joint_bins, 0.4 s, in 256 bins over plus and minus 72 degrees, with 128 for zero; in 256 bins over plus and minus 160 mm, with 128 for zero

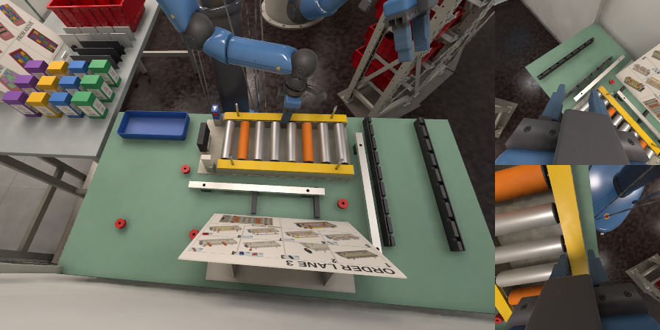R joints -53 16 76 -3 -99 163, 344 113 65, -5 -13 -99, -94 35 0, 39. L joints 20 1 141 0 -102 0, 467 357 350, 61 22 -77, 34 -94 0, 47. Torso joints 831. Base. Camera 816 -119 730, -43 7 -90, 27 96 -6

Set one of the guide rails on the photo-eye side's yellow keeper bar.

137 124 151 128 111 79 98 128 128 128 128 128 128 128 128 128 128 128
